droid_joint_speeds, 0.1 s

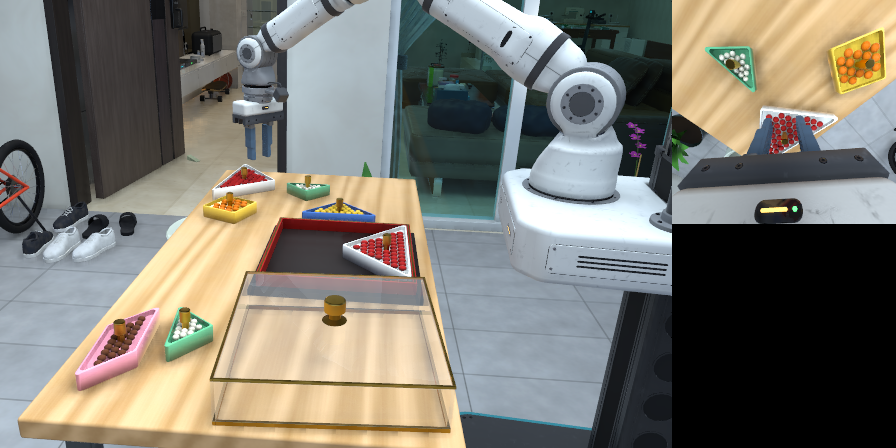R joints 19 55 69 0 57 16, 700 -217 100, -1 0 -100, 56 83 0, 33. Torso joints 507. Camera 313 1089 460, 14 -92 -36, -99 -17 3

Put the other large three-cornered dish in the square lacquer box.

[0.10, 0.54, -0.99, 0.00, 0.45, -0.06, 0.70, 0.000]
